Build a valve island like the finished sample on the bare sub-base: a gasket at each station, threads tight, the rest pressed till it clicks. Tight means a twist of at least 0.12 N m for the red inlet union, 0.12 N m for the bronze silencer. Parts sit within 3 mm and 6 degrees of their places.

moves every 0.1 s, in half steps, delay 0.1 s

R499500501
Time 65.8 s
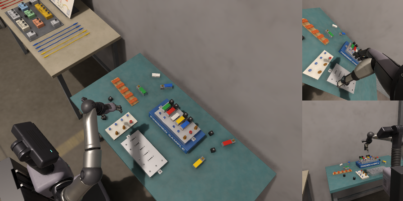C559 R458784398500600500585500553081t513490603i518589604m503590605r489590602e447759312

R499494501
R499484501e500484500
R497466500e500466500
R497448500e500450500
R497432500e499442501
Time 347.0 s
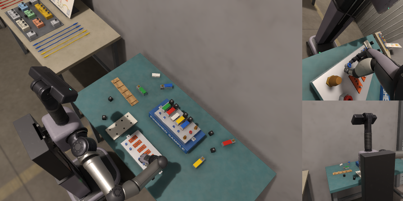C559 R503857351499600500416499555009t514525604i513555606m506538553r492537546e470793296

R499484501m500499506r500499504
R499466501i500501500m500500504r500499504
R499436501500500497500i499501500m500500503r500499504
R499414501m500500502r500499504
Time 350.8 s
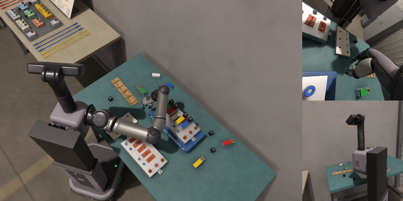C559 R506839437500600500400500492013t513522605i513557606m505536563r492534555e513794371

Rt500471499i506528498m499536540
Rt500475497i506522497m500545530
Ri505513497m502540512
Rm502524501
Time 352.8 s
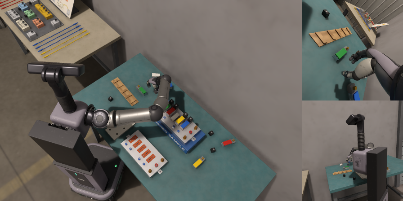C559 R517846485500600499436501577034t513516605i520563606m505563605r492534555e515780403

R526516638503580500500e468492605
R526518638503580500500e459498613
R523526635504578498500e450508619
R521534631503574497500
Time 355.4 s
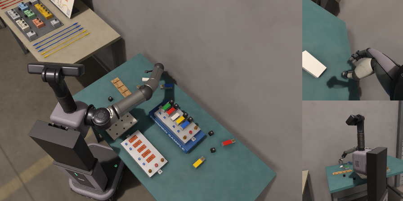C559 R524858523500600500507500600036t513515605i520564606m505564606r492534555e502789434

R474492484e521492473
R451486470500498500500e527472460
R431482459500496500500
R418484450
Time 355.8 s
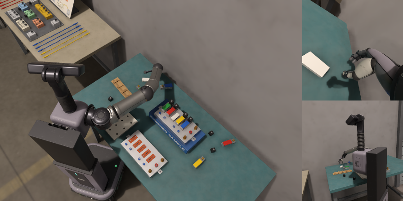C559 R521857521500600500507500600036t513515605i520564606m505564606r492534555e505786429

R412490447501496501500
R425502454501496501500
R444512466
R467514480
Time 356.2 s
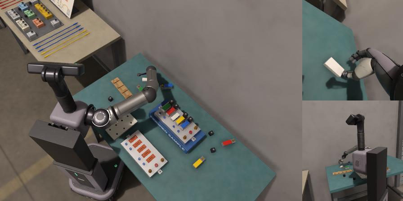C559 R510856515501600500505500600036t513515605i520564606m505564606r492534555e507779424

hold
hold
R496500496
R497498497
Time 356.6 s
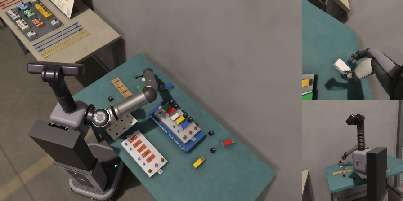C559 R506858512500600500504500600036t513515605i520564606m505564606r492534555e508778424

hold
R499500499
R497514500
R497528500499498499500
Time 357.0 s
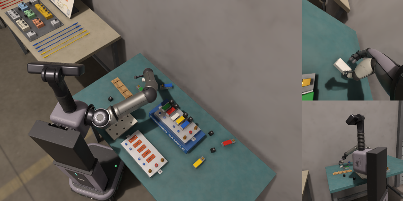C559 R506858512500600500504500600036t513515605i520564606m505564606r492534555e508778423

R497538500
R497538500
R497526500500500500500
hold
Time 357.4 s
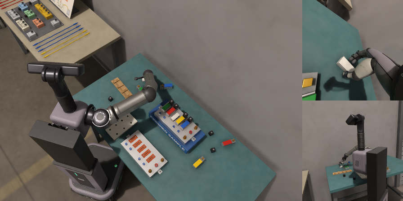C559 R506864512500600500503500600036t513515605i520564606m505564606r492534555e507780426

R499504499
hold
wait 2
Rt500506500i500494500m500494500
hold
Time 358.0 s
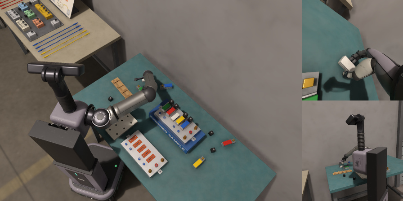C559 R506864512500600500504500600036t513515605i520564606m505564606r492534555e507781426

Rm500494500
Rt500505500i500494500m500494500
Rt500505500i500494500m500494500
Rt500500499i500496500m500499500
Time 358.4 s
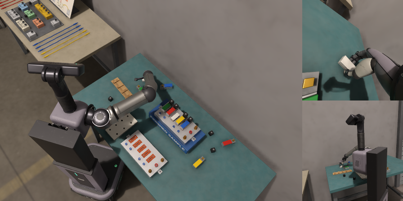C559 R506864512500600500504500600024t513521605i520557606m505557606r492534555e507781426

Rt501513496i499494498m500494497r500500499
Rt503527490i498489496m499489494r500500498
Rt504536484i498484494m499484492
Rt504534485i498484494r500500497
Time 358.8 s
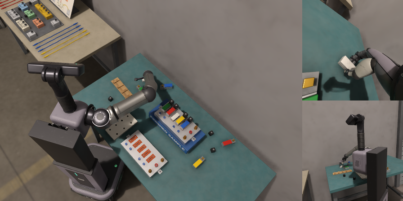C559 R506864512500600500504500600021t513523604i519555605m505555605r492534554e507781426

R497492500i498483494m499484493
R497482500r500500498e504498493
R497458500r500500498e508490483
R499428499
